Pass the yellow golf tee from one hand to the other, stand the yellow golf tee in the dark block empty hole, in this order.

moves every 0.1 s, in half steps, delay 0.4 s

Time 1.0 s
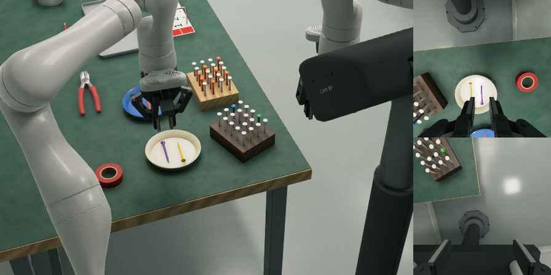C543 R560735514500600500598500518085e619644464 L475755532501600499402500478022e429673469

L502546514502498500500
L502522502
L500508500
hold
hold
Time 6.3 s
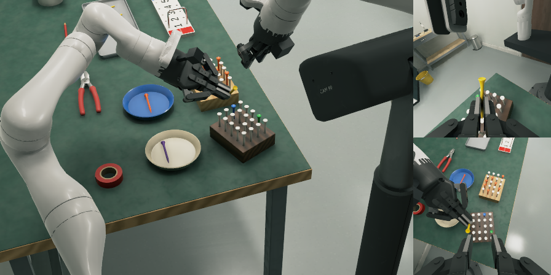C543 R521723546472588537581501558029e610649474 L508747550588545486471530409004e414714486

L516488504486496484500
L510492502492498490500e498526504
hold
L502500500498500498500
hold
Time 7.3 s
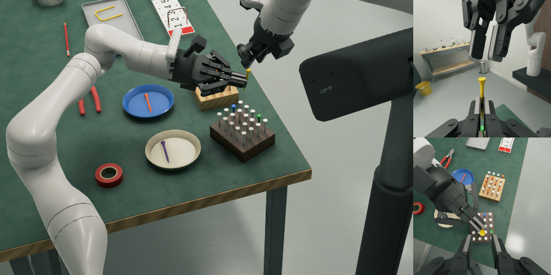C543 R521723546472588537581501558029e610649474 L515741551597522486482515403004e413726488

R492520508
R496516506
R498506504
hold
R500500500500500500478
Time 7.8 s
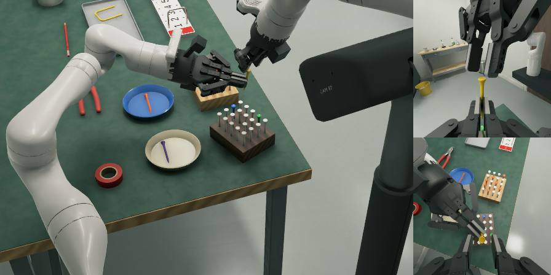C543 R520729549472589537581501559029e608651477 L515741551597522486482515403004e413726488

hold
hold
hold
hold
hold
hold
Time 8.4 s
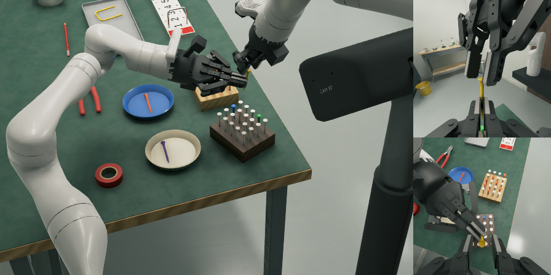C543 R519729549472589537581501559023e607652477 L515741551597522486482515403004e413726488

R500500500500500500496
hold
hold
L500500500500500500518
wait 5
L496500500
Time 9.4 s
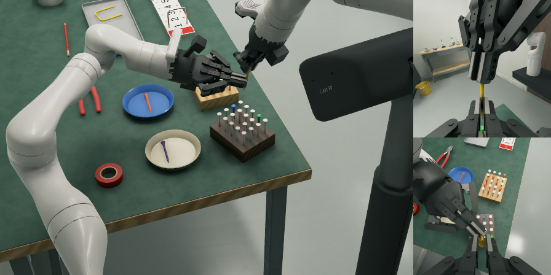C543 R519729549472589537581501559010e608652477 L515741551597522486482515403004e413726488

L486498502
R498504500 L470494505
R496512502496498498500 L452488507
R490530504492498492500 L442486509
R486546506486498486500 L440486509
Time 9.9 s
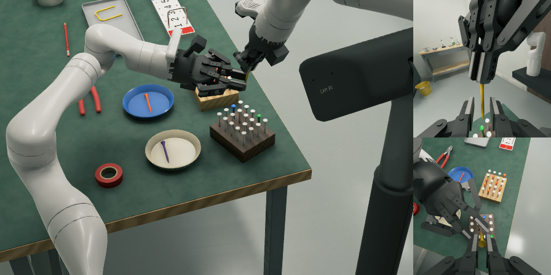C543 R519729549472589537581501559010e608652477 L515741551597522486482515403024e413726488

R480558506482496484500 L450488507
R480560508482494484500 L466492505
R484552508486496488500 L484496502
R488536504492498494500
R492518504
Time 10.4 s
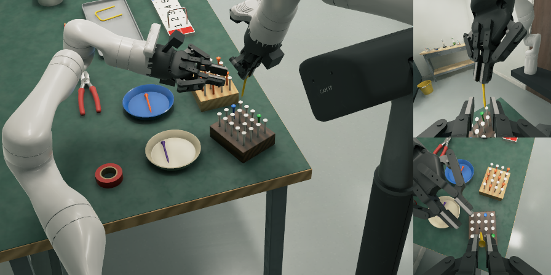C543 R517737550478593529580500561010e599660486 L501738553597522486483515403024e411725487

L500500500
hold
hold
hold
hold
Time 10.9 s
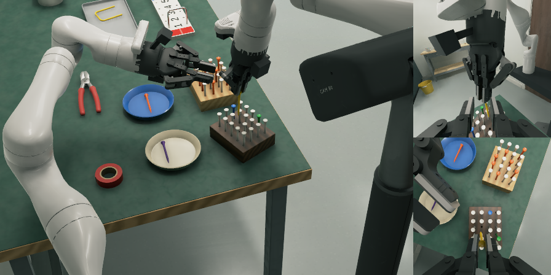C543 R513747552484597520578500563010e592668493 L497737554597522486482515403024e412725487

R500512498
R500526498502500498500
R500544500504500496500
R498550500504500496500
R500544500504502496500
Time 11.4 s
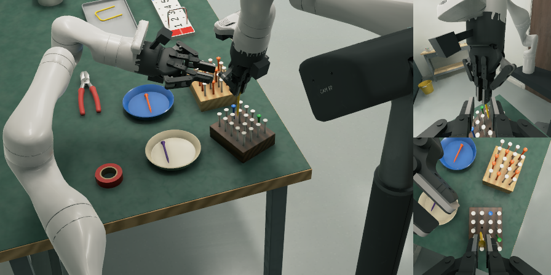C543 R513748551484597520578500563010e592668493 L497737554597522486482515403024e412725487

R500532500
R500524498
R500524498
R500524500
R500522500
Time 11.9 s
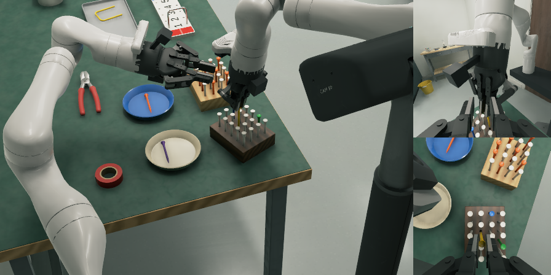C543 R513759552487596523578496562010e590669493 L497737554597522486482515403024e412725487

R502522500
R500518500
R500510500
hold
hold
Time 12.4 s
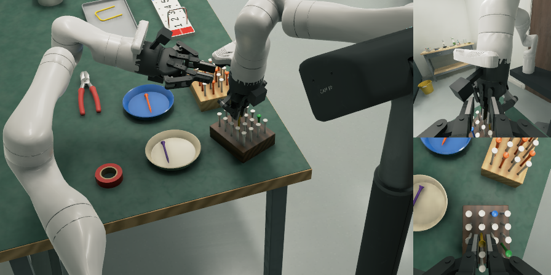C543 R513766551487596523578495562010e590670494 L497737554597522486482515403024e412725487

hold
hold
hold
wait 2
R498500500500500500510
R498500500500500500505
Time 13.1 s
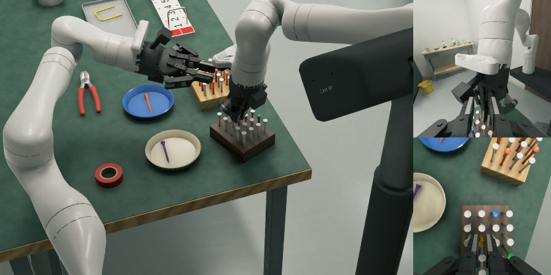C543 R513767551487596523578495562010e590671494 L497737554597522486482515403024e412725487

R500500500
hold
hold
hold
hold
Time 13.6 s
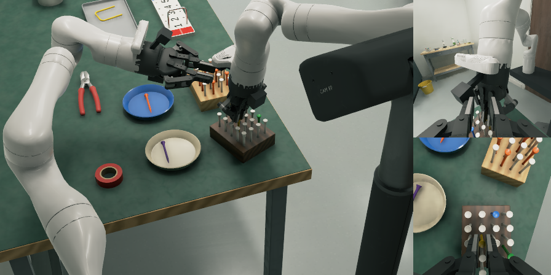C543 R513767551487596523578495562010e589671494 L497737554597522486482515403024e412725487

hold
hold
hold
R500498500
R500490500
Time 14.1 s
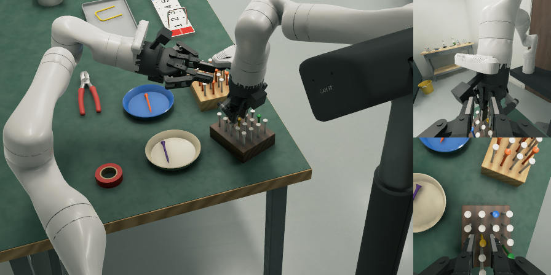C543 R513767551487596523578495562018e589671494 L497737554597522486482515403024e412725487

R500478500
R500462498
R500448498500500500525
R500428496
R502418494
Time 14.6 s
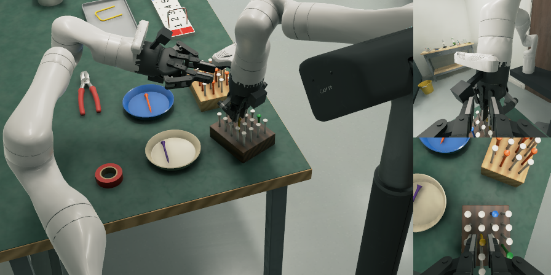C543 R513765551487596523578495562015e590670494 L497737554597522486482515403024e412725487

R504418494
R504426494
R502450494
R502470496
R502490498
